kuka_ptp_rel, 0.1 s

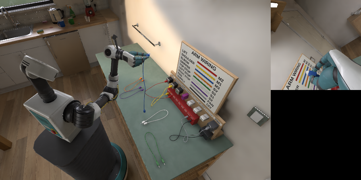R joints 61 -10 98 -96 -93 110, 444 -350 562, 63 -77 -11, -77 -63 -2, 2, tips 16 33 124, 16 56 125, 7 46 63, -10 43 56, -22 42 51. Torso joints 350. Base. Camera -221 -649 1039, 60 35 -72, 45 -89 -6

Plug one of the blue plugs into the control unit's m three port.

GRIP(0.0)
SET_base({forward -4.7, left -3.7, turn_left -0.07})
